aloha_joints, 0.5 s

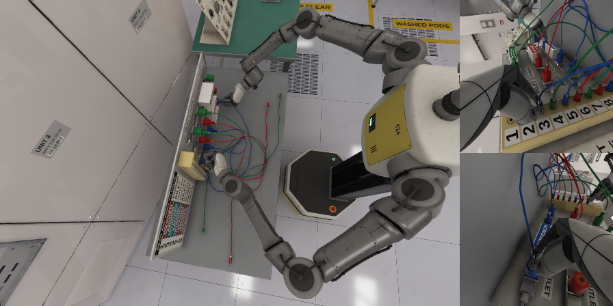R joints 68 51 -106 63 -126 -25 149, 765 -259 829, 87 1 -50, -1 100 0, 0, tips 17 39 134, 17 61 136, 7 49 68, -11 47 60. L joints 58 58 -78 98 5 -11 5, 762 161 1003, 87 -1 -50, 0 100 -1, 0, tips 17 -41 133, 18 -63 135, 7 -49 68, -11 -47 60. Torso joints 766. Base. Camera 546 369 1877, 12 -29 -95, -98 -16 -7
[1.018, 1.018, -1.361, 1.703, 0.085, -0.195, 0.081, 0.00, 0.017, -0.041, 0.133, 0.018, -0.063, 0.135, 0.007, -0.049, 0.068, -0.011, -0.047, 0.060, 1.185, 0.896, -1.854, 1.092, -2.204, -0.438, 2.600, 0.00, 0.017, 0.039, 0.134, 0.017, 0.061, 0.136, 0.007, 0.049, 0.068, -0.011, 0.047, 0.060, 0.766, 0.000, 0.000, 0.000]

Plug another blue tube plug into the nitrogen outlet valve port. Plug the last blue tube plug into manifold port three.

[1.027, 1.010, -1.365, 1.676, 0.093, -0.186, 0.077, 0.00, 0.020, -0.070, 0.119, 0.023, -0.032, 0.119, 0.007, -0.048, 0.068, -0.011, -0.047, 0.060, 1.192, 0.885, -1.862, 1.070, -2.209, -0.442, 2.617, 0.00, 0.021, 0.072, 0.119, 0.024, 0.026, 0.117, 0.007, 0.049, 0.067, -0.011, 0.046, 0.060, 0.766, 0.000, 0.000, 0.000]
